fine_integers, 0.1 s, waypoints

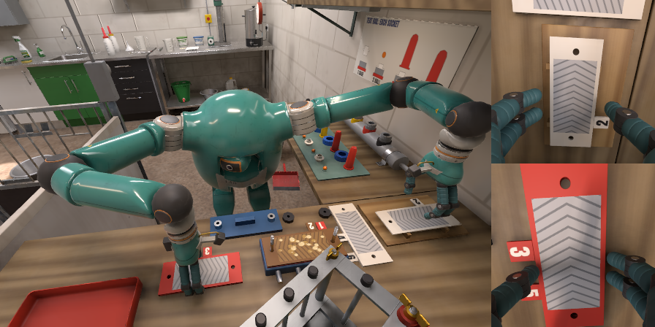R 500 -155 23, 1 1 -100, 100 -1 1, 73, tips 0 -46 145, 12 45 147, -12 45 147. L 451 444 101, 0 0 -100, -100 0 0, 68, tips 0 43 145, 12 -42 147, -12 -42 147. Base. Camera 797 -46 552, -80 8 -60, 13 99 -5
49983,-15465,2302,22272,22073,234,7338,0,-4591,14535,1151,4462,14674,-1152,4451,14669,45066,44365,10085,22127,-22223,-10,6809,0,4334,14529,1151,-4188,14654,-1151,-4181,14662,0,0,0

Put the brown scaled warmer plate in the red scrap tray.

49980,-15466,3704,22273,22071,235,7265,0,-4562,14525,1152,4592,14664,-1151,4467,14671,45096,44259,10061,22235,-22146,45,6838,0,4367,14531,1151,-4265,14654,-1152,-4258,14663,-93,16,5
